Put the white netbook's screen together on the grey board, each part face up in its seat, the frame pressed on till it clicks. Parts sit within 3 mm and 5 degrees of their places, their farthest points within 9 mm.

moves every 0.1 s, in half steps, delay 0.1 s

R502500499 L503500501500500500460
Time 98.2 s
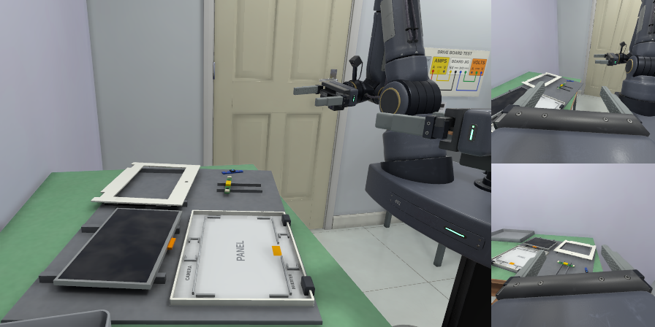C518 R540525479406507466465488593110e591444487 L558520369453507588588504547110e631452324

L497506509492500494460
L486518523479500486460
R501498502 L480526536471500480500
L477528541468500479460
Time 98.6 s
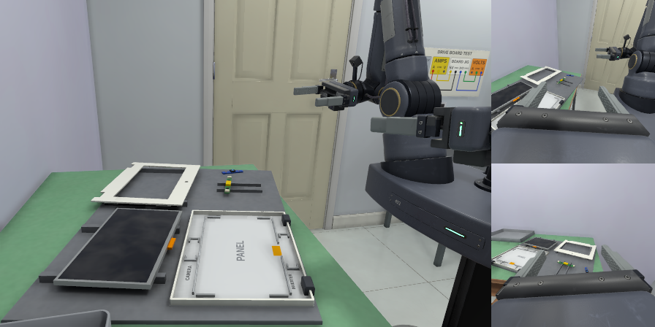C518 R540525479406507466465488593110e591444487 L555523373454522586589502546087e632450327

L475530541468498479460
L474530542468496479467
L469534548468494479500
L465538555470492478500
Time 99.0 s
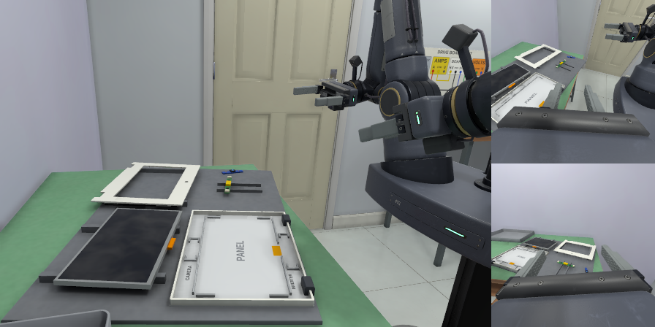C518 R540525479406507466465488593110e591444487 L549530382458547577588499548040e630448332

L459542563472486477500
L455542569477480480500
L449544577482476483500
L446546580487472485500
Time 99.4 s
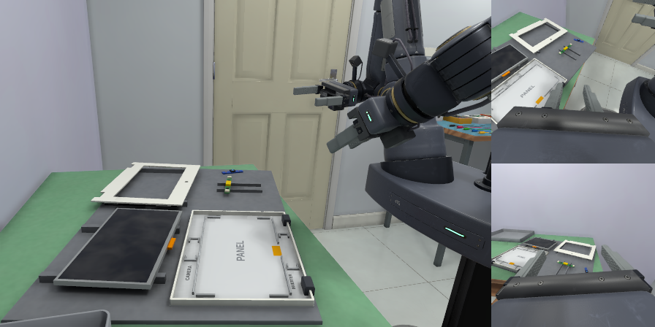C518 R540525479406507466465488593110e591444487 L540539397458566563581495559040e618448338

L446546580493466490500
L445542578496464495500
L445542578500462500500
L445542578503462501500
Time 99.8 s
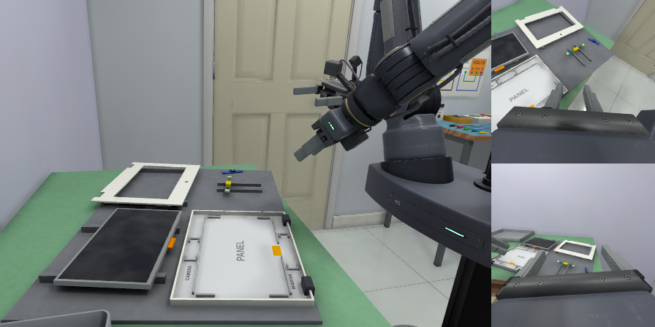C518 R540525479406507466465488593110e591444487 L528548414448570549564494577040e600453348

L445540572503460503500e400566523
L447536571502460506500
L448536573501460508500
L447536571501462508500
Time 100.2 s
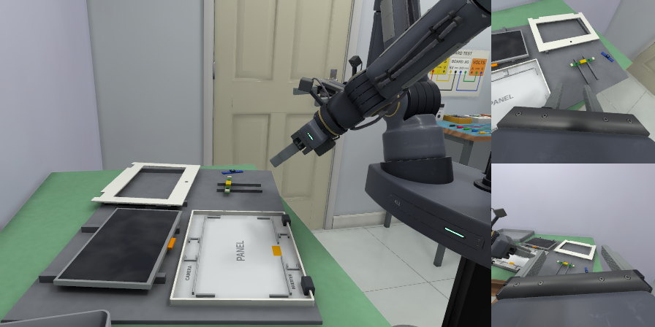C518 R540525479406507466465488593110e591444487 L516557430434568532540495592040e581465358

L449538569501462508500
R504498499 L449538569499462509500
L450538568497462509500
L450538568494462508500
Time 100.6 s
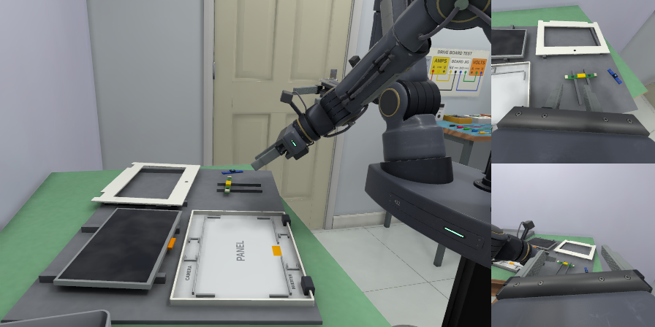C518 R540525479406507466465488593110e591444487 L505564444424564512514498599040e572478380

L463532554495470506500
L483516524
hold
hold
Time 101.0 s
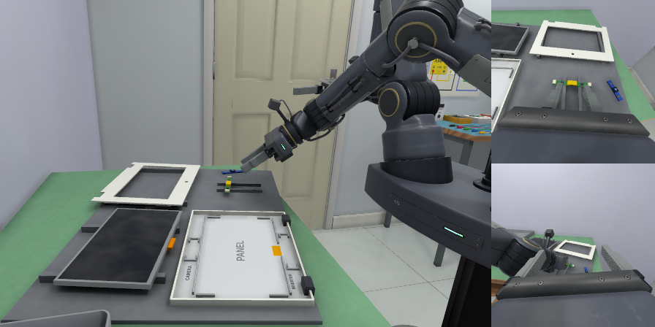C518 R540525479406507466465488593110e591444486 L500568452421562501501500600040e570486392

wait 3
L504498499
hold
hold
L499500498
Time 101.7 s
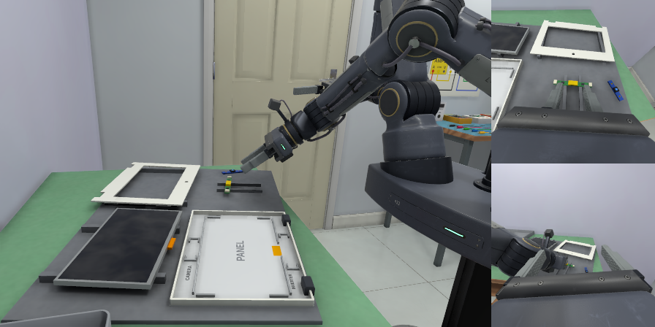C518 R540525479406507466465488593110e591444487 L500569451421562501501500600040e570486392

L485514499501500502500
L466528498
L458534501
L460532500
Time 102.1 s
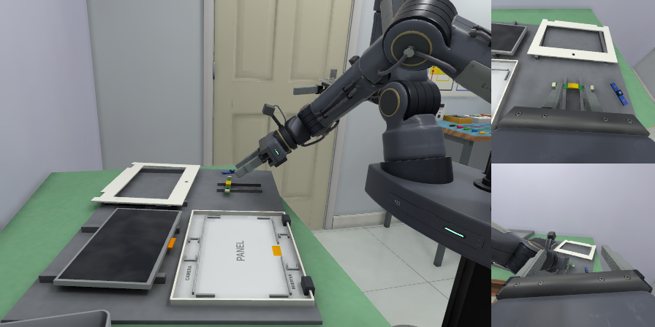C518 R540525479406507466465488593110e591444487 L494573451421561501501500600040e568491394

L473530500
L487524500
L497512499
L499502498
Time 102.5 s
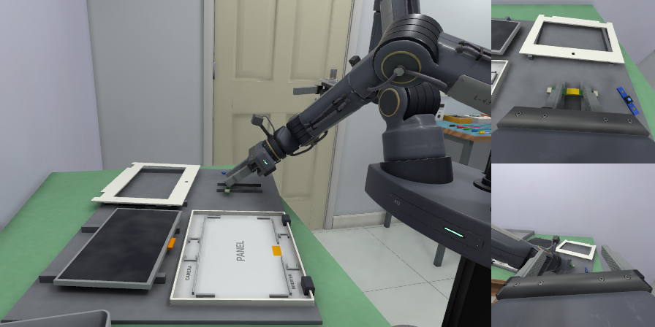C518 R540525479406507466465488593110e591444486 L490579452421561501501500600040e566496395

hold
L502498499501500502481
hold
hold
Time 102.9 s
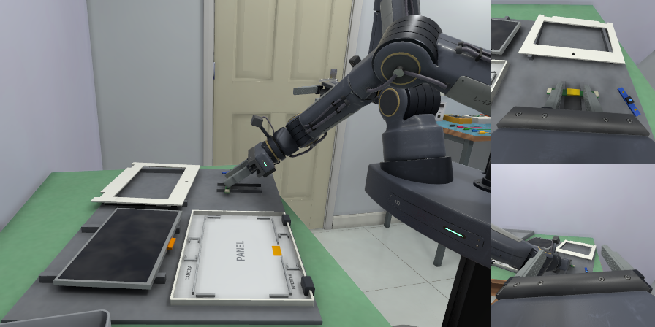C518 R540525479406507466465488593110e591444487 L490579452421561501501499600040e566497395

hold
hold
hold
hold
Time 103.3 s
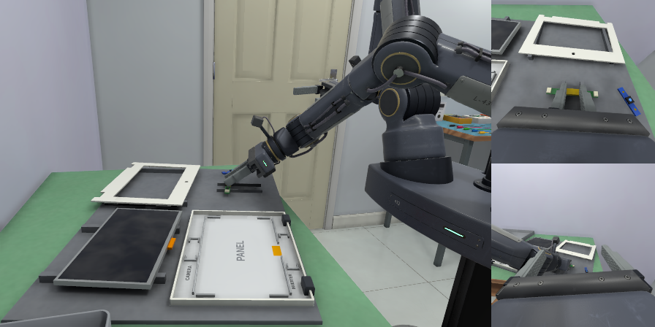C518 R540525479406507466465488593110e591444487 L490579452421561501501499600025e566497395

hold
L502498499500500500496
L504494499500500500505
L506472492
L510452480
L522452451500498500500
L535470424
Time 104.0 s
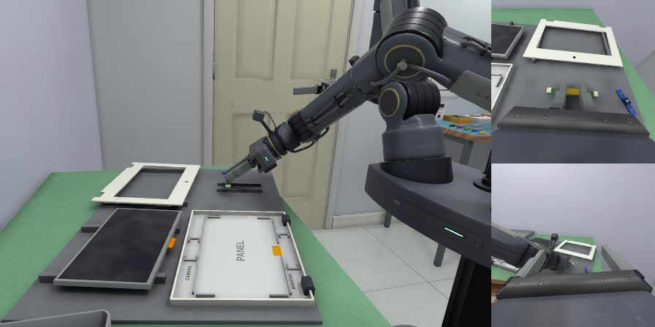C518 R540525479406507466465488593110e591444487 L491573449421561501501499600024e567490390

L540480408500498500500
L542484403
L544486402500498500500
L546488399498496501500
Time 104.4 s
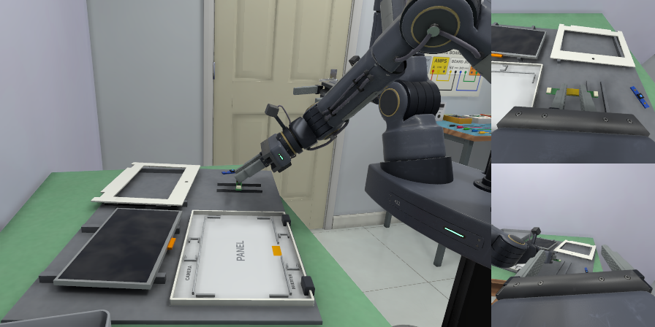C518 R540525479406507465465488593110e591444487 L499569430421561501500499600024e570479375

L542494403
L542498403499496498500
L542502403
L544504402500498500500
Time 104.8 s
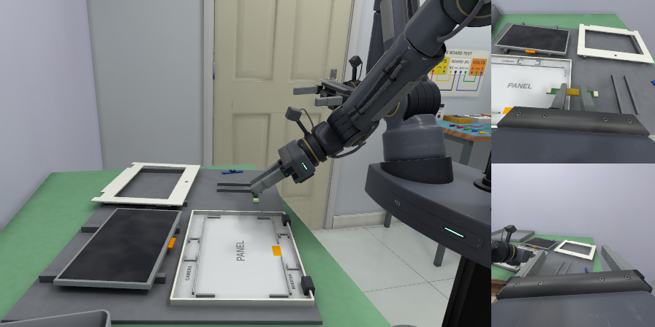C518 R540525479406507465465488593110e591444487 L508568410421561498498500600024e575472361

L543508404
L543512404500498500500
L540514408500496500500e521494441
L535518419e516500451
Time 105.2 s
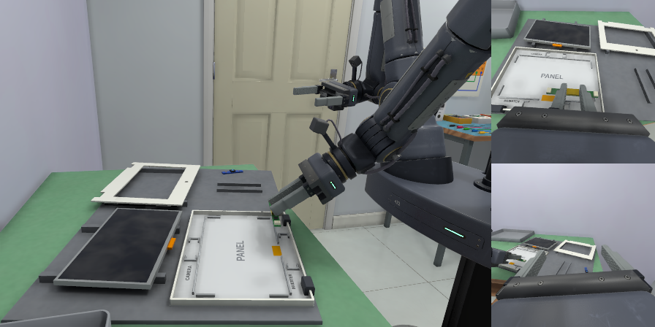C518 R540525479406507465465488593110e591444487 L517570390421561498497500600024e579470347

L525528446
L513534475
L505524494
hold
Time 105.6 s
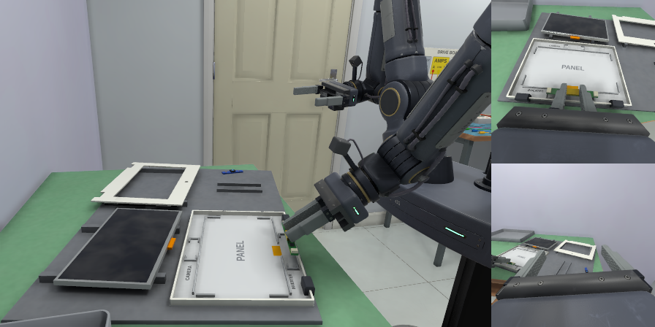C518 R540525479406507466465488593110e591444487 L521576380421561497496500600024e578474342

L502500499
hold
L502500499
L502506499
L500514500
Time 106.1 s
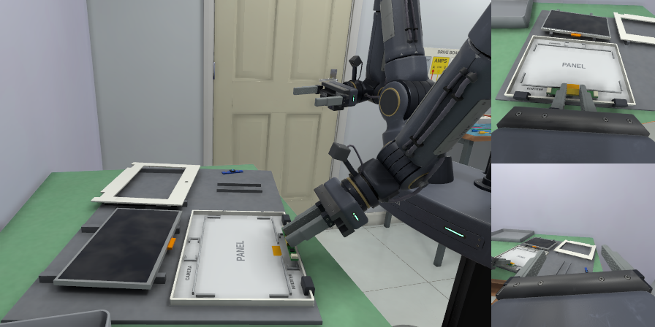C518 R540525479406507466465488593110e591444487 L520576380421561497496500600024e578475342

L500518500
L502514499500500500511
L504508499
L502502499
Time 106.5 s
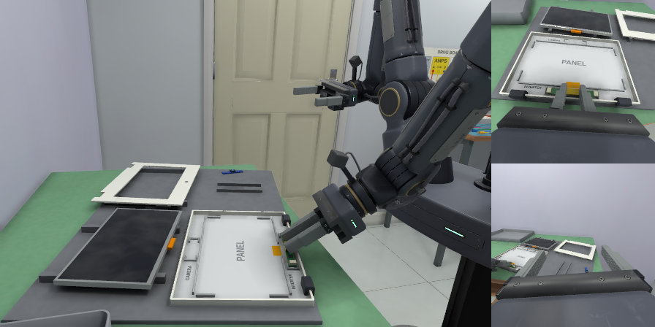C518 R540525479406507466465488593110e591444487 L520580380421561497496500600024e575478341

hold
hold
hold
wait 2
R458508494491488497460 L502470493
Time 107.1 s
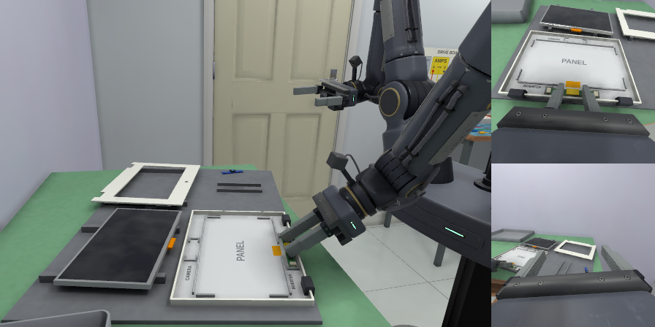C518 R540525479406507466465488593110e591444487 L520580380421561497496500600035e575478341

R415516489481478493460 L500444481500502500515
R395522485476478485460 L496444453499506498500
R398524484476484476500 L489458420499512496500
R414522481478494469500 L486470395499516496500
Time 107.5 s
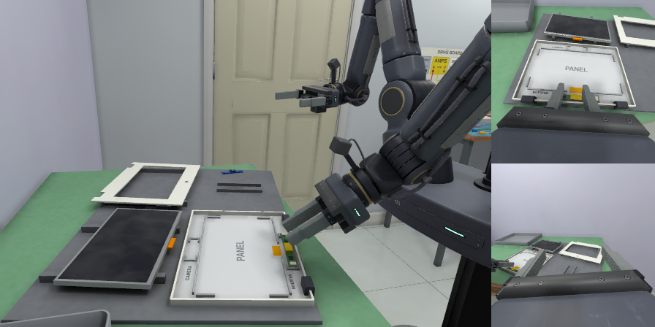C518 R523529477412509452453503588104e586448495 L519571374422562499499500600035e587468334

R431522482483500466460 L486474389499516496500
R449522485488506464460 L488476389501516496500
R458522486490510461460 L486474389501518496500
R470522486494514462500 L488474389501518496500
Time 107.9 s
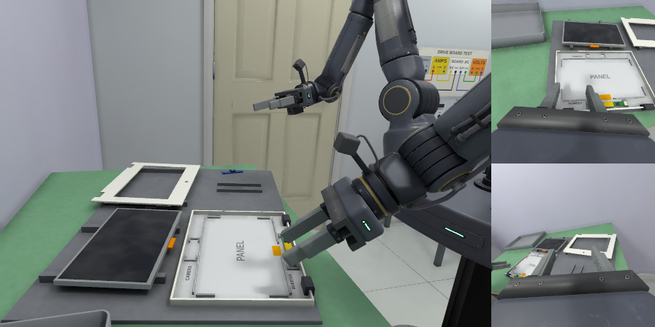C518 R509534473416524451456525586070e586447493 L516566351424565508510500599050e603466319

R475520489497516463500 L487476395499516496500
R482522489499518465500 L495484430499510496500
R487520492502520466500
R491522492504522465500 L500498500
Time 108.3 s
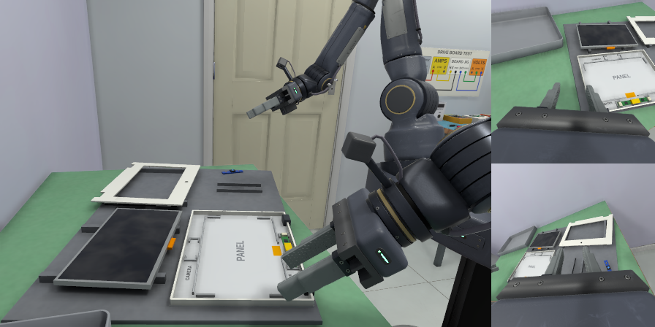C518 R503539471420545460475536590030e590445489 L514562333427567515520500598050e612469311

R494520494504522467500
R496522493506522467500
R499522496507524468500
R501522496509526470500
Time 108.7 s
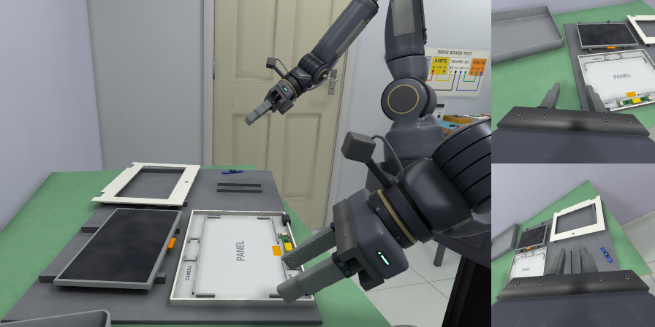C518 R502544469428564474499536593030e592444487 L513562333427567515520500598050e611469311

R503524497510526472500
R503524497510528474500
R502524499511530475500
R503522501514530479500
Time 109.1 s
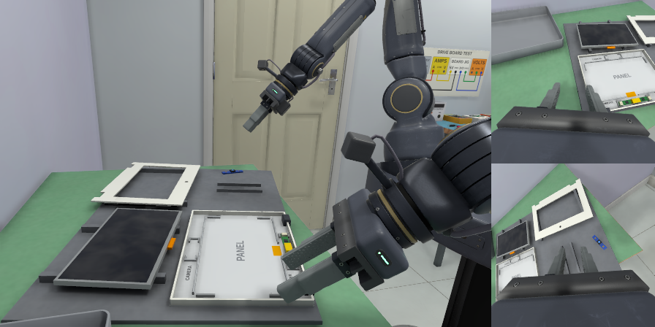C518 R502549468439579492524528593030e588445489 L513562333427567515520500598050e611469311

R503524503515532481500 L503498501
R503524503515534482500
R501526504516534484500
R500526506517534488500
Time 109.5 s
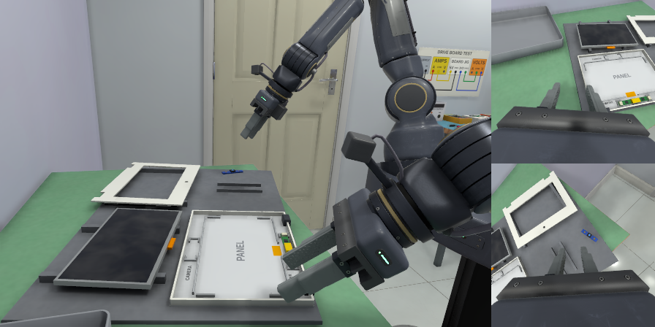C518 R502554469451586514548514587030e576450492 L514562333427567515520500598050e611469311

R499526509517534493500
R499528509518536496500
R497528509518536498500e422540491
R493528511520536502500e422544485
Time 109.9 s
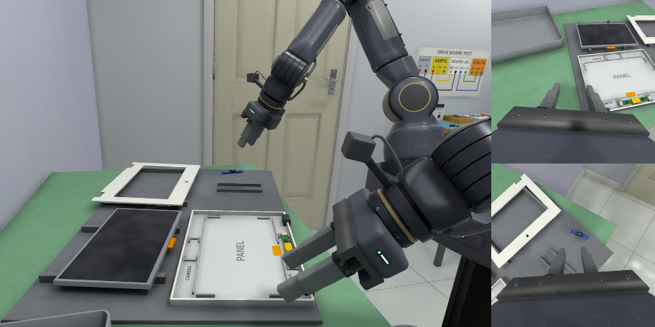C518 R501560470461585535569501573030e560457490 L514562333427567515520500598050e611469311

R492526513519534507500e428544479
R490526514518534511500
R487526512518532515500
R485526513518530517500
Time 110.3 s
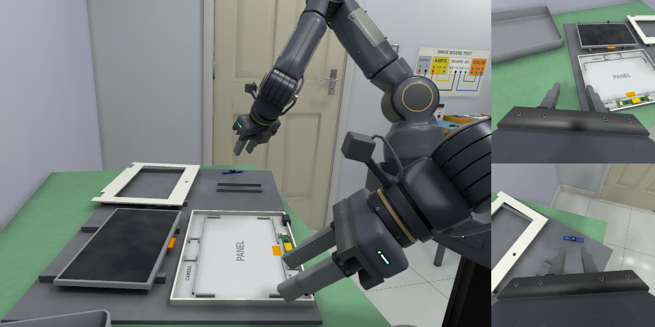C518 R498565473468577555585497553030e546465485 L514562333427567515520500598050e611469311

R485524513518528517500
R492516509511518513500
hold
R503498503
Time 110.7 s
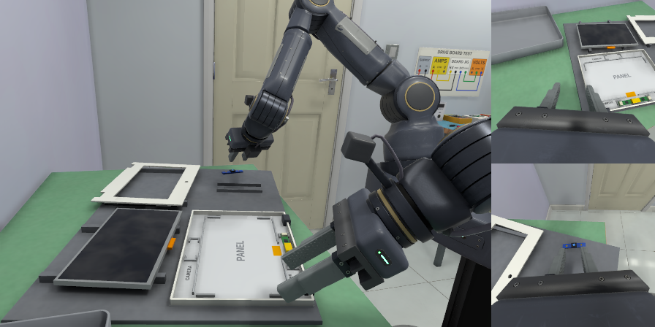C518 R496570475470568567592502539030e539471481 L513562333427567515520500598050e612469311

hold
hold
hold
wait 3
R498510513502500499500
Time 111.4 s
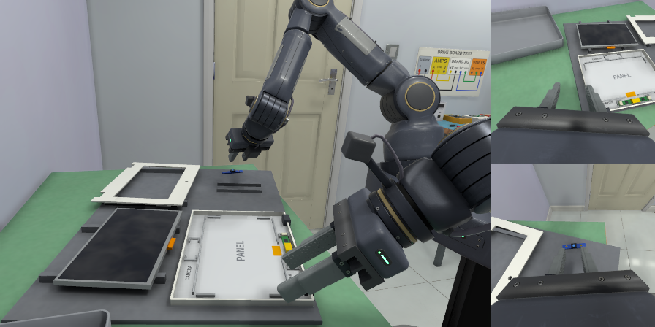C518 R496570475470568567592502539030e539471481 L514562333427567515520500598050e612469311

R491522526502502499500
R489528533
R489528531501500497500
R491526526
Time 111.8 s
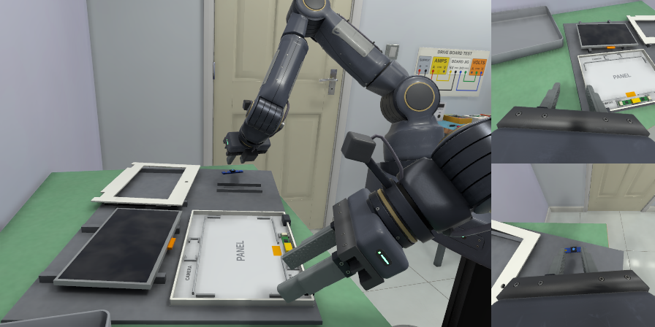C518 R494574480471568568592501538030e537475482 L514562333427567515520500598050e612469311

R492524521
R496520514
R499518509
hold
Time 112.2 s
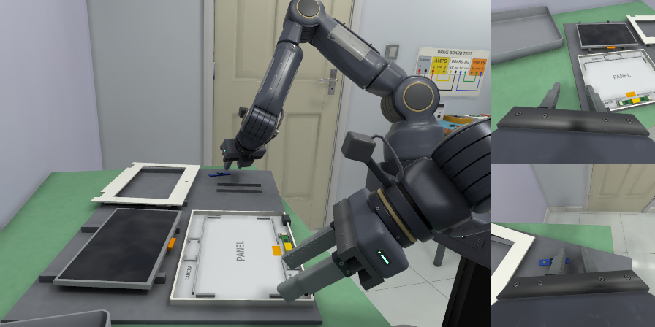C518 R492579484472568568592500539030e535478483 L514562333427567515520500598050e612469311

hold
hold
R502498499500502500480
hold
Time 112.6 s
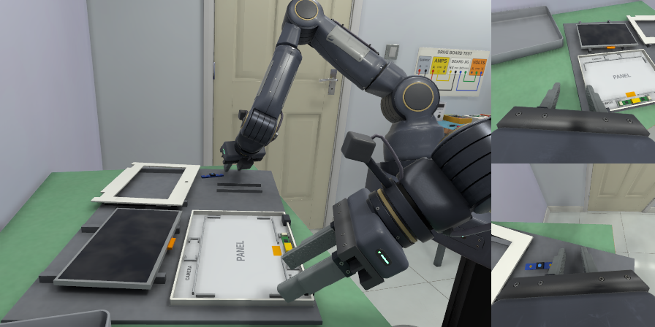C518 R492580484472568568592500538030e535478483 L514562333427567515520500598050e612469311

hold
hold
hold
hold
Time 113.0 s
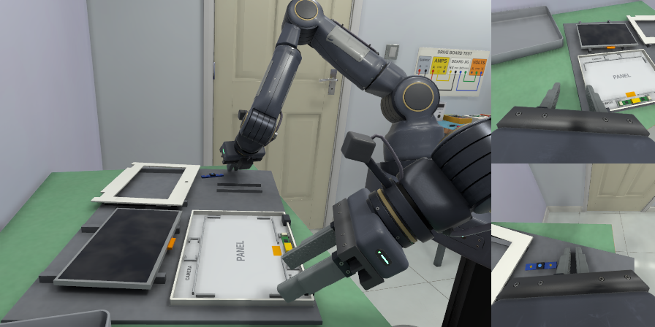C518 R492580484472568568593500538010e535478483 L514562333427567515520500598050e612469311

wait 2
R497480484500500500520
R487464466
R470466453
R457484451
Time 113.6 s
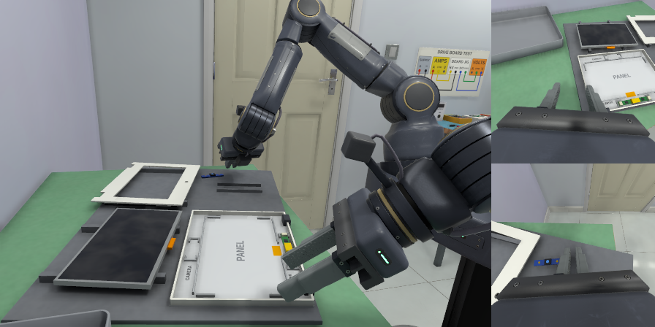C518 R489575478472568568593500538024e535477480 L514562333427567515520500598050e612469311

R452496456e476528476
R454504467
R465512490
R481518512
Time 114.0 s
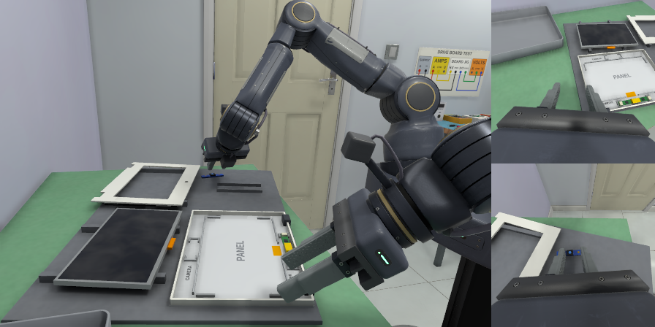C518 R479576471473568568593500538030e531482476 L513562333427567515520500598050e612469311

R492522519
R495522512
R499514504
hold
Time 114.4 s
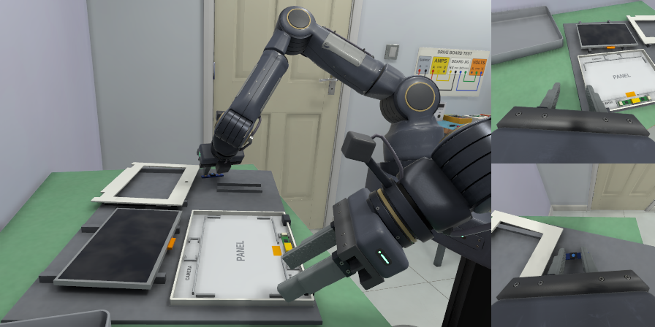C518 R478580474473568568593500538030e529485477 L514562333427567515520500598050e612469311

R503498501
R503498501500498500481
hold
hold
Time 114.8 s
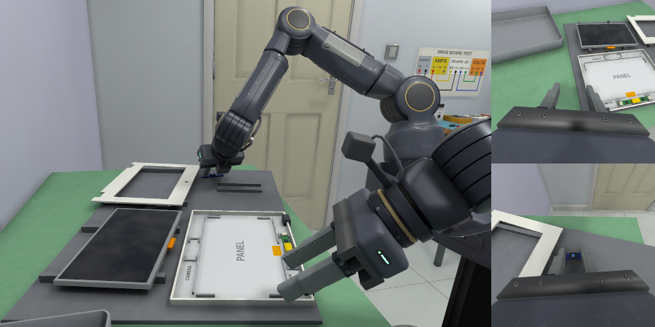C518 R478580474472568568592500538030e529485477 L514562333427567515520500598050e612469311

hold
hold
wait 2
R500498500501500502496
hold
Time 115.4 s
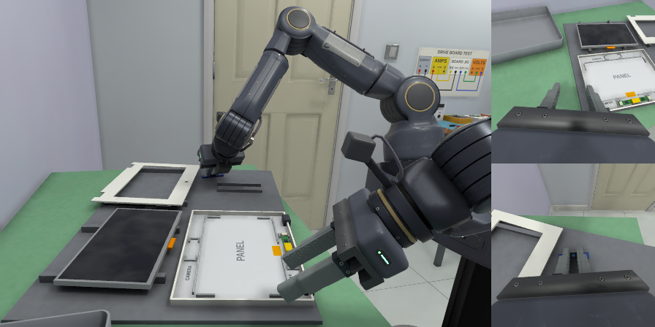C518 R478580474472568568592500538014e529485477 L514562333427567515520500598050e612469311

hold
hold
R503470497500500500505
R503444489500496500500
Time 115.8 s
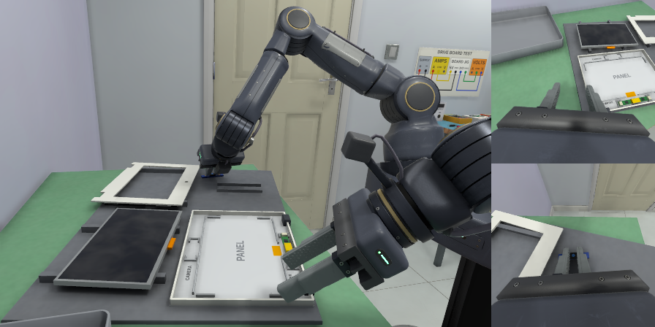C518 R478579474472567568592500538014e530483477 L513562333427567515520500598050e612469311

R500444462498486501500
R500462435500476500500
R497474413500468500500
R498482402500464500500
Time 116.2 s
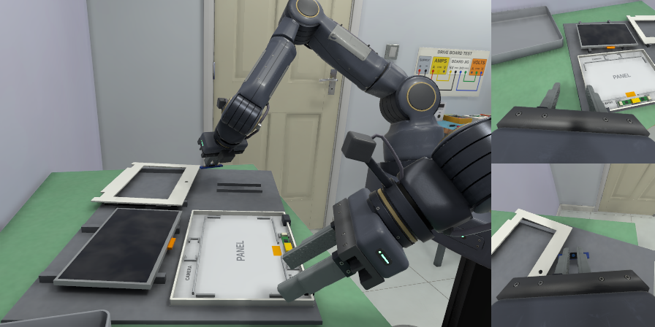C518 R478570462462568563585500552014e533478473 L514562333427567515520500598050e612469311

R499484398500462500500
R499486398500460500500e494502468
R499488398500460500500
R499490398500462500500
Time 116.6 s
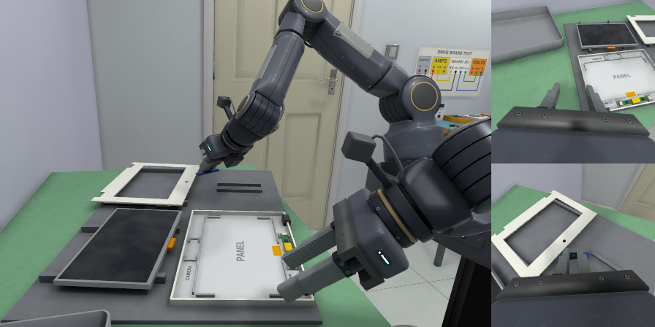C518 R477567440446568550567500574014e532477466 L514562333427567515520500598050e611469311

R501494399500462500500
R501496397500462500500
R501500399500462500500
R501504397498462501500
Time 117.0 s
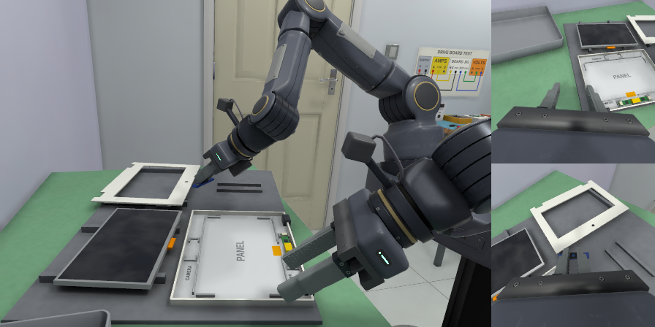C518 R477566419435568534545499589014e531478458 L514562333427567515520500598050e611469311

R501506397498462501500
R503508396500462500500
R504510394500460500500e489526466
R503510398498462501500
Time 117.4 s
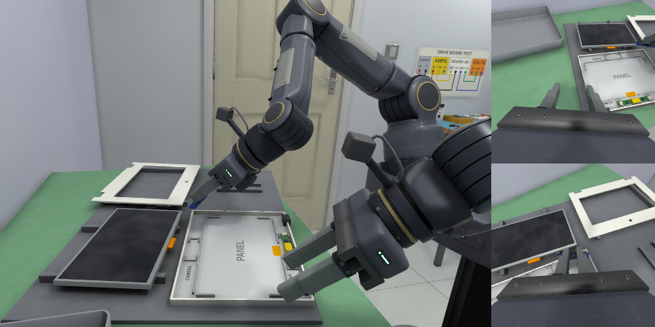C518 R477568397428568515519499598014e530482450 L514562333427567515520500598050e612469311

R503514403498464501500
R503516411500466500500
R503526442500478500500
R504534472498488501500
